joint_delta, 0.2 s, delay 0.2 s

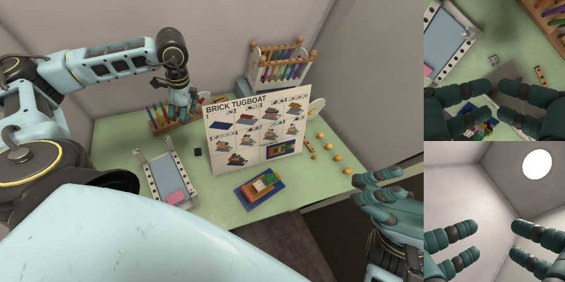R joints -29 10 7 137 -21 64 98, 298 -165 470, 16 51 85, -1 -86 51, 34, tips 19 -25 109, 19 25 109, -19 25 110, -19 -25 110. L joints 74 75 -71 124 -92 94 58, 391 286 245, 0 -1 -100, 99 17 0, 6, tips 19 11 109, 19 -11 109, -19 -11 109, -19 11 109. Torso joints 731. Base. Head 29 57. Camera 112 34 659, 47 26 -84, 48 -88 0

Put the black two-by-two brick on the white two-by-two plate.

R499499499497500503498501t500500501i500500501m500500500r500500500 L381467376430342313494501t500501500i500500499m500499499r500501499 T502 B500500500
